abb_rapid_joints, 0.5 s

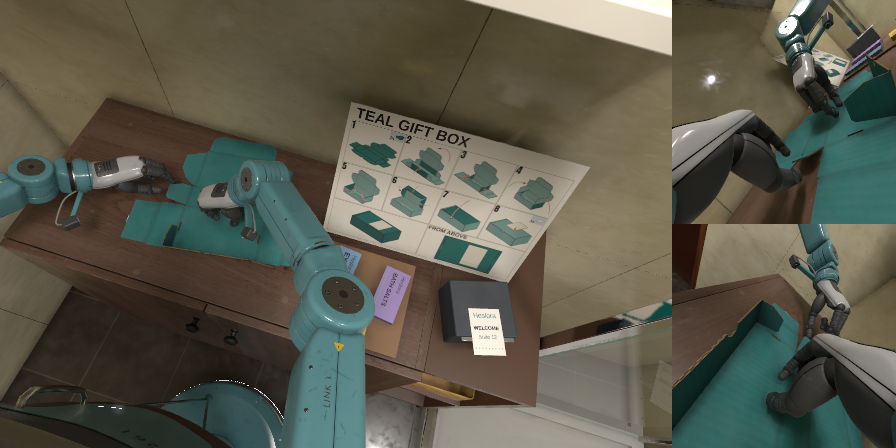R joints 69 -2 -80 43 94 -53 -56, 520 74 17, 0 -1 -100, 2 100 -1, 12, tips 15 28 124, 15 66 125, 7 43 74. L joints 39 49 -56 76 -37 27 86, 550 224 35, 35 -41 -84, -54 64 -54, 13, tips 15 -27 125, 15 -66 126, 6 -43 74. Torso joints 323. Base. Camera 211 -199 797, 43 5 -90, 28 -96 8
T_ROB_R: MoveAbsJ [68.9,-1.8,-80.4,43.3,94.0,-52.8,-56.4], vmax, fine, tool0;
T_ROB_R: g_MoveTo 12.2;
T_ROB_R: Set_thumb [15.3,27.6,124.5];
T_ROB_R: Set_index [15.1,66.1,125.1];
T_ROB_R: Set_middle [6.6,43.5,74.4];
T_ROB_L: MoveAbsJ [39.5,49.2,-55.8,76.4,-36.7,26.6,86.0], vmax, fine, tool0;
T_ROB_L: g_MoveTo 12.5;
T_ROB_L: Set_thumb [15.2,-27.1,124.6];
T_ROB_L: Set_index [15.3,-65.8,125.9];
T_ROB_L: Set_middle [6.4,-43.4,74.1];
Set_torso [323.4];
Set_base [0.0,0.0,0.0];

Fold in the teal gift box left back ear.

T_ROB_R: MoveAbsJ [68.3,-3.0,-80.9,40.9,93.7,-52.9,-57.3], vmax, fine, tool0;
T_ROB_R: g_MoveTo 17.7;
T_ROB_R: Set_thumb [14.7,27.8,124.5];
T_ROB_R: Set_index [14.1,77.1,127.1];
T_ROB_R: Set_middle [6.5,43.5,74.0];
T_ROB_L: MoveAbsJ [40.9,47.4,-58.1,77.8,-37.9,23.0,87.4], vmax, fine, tool0;
T_ROB_L: Set_thumb [15.5,-27.6,124.7];
T_ROB_L: Set_index [15.2,-65.9,125.9];
T_ROB_L: Set_middle [6.0,-43.5,74.1];
